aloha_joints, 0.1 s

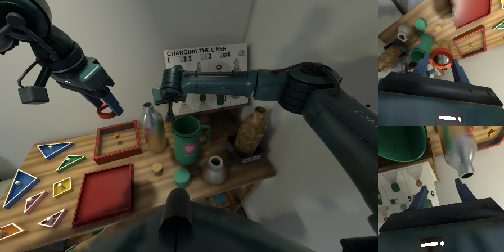R joints 90 10 -97 82 52 -62 70, 604 54 334, 65 19 -74, -25 97 3, 68. L joints 102 54 -78 118 -83 94 -141, 421 185 451, 23 -11 -97, 45 89 0, 54. Torso joints 508. Base. Camera 111 -5 678, 71 -4 -71, -6 -100 0
[1.775, 0.936, -1.363, 2.061, -1.449, 1.639, -2.457, 0.49, 1.576, 0.172, -1.691, 1.432, 0.913, -1.091, 1.230, 0.62, 0.508, 0.000, 0.000, 0.000]

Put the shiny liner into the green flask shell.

[1.774, 0.937, -1.364, 2.061, -1.450, 1.638, -2.457, 0.37, 1.543, 0.073, -1.699, 1.288, 0.954, -0.920, 1.006, 0.62, 0.508, 0.000, 0.000, 0.000]
